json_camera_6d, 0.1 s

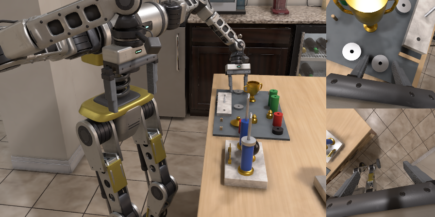R -65 -26 741, 3 90 44, -65 35 -68, 110. L 357 -89 1615, 3 100 -1, -100 3 2, 58. Camera 668, -3 -90 -44
{"right": {"position": [-0.065, -0.026, 0.741], "rotation": [0.763, 0.265, -0.589, -0.646, 0.354, -0.677], "gripper": 0.110}, "left": {"position": [0.357, -0.089, 1.615], "rotation": [-0.016, -0.006, -1.000, -0.999, 0.028, 0.016], "gripper": 0.058}}

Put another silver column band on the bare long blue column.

{"right": {"position": [-0.064, -0.026, 0.741], "rotation": [0.763, 0.265, -0.589, -0.645, 0.354, -0.677], "gripper": 0.110}, "left": {"position": [0.357, -0.089, 1.615], "rotation": [-0.017, -0.006, -1.000, -0.999, 0.028, 0.016], "gripper": 0.049}}
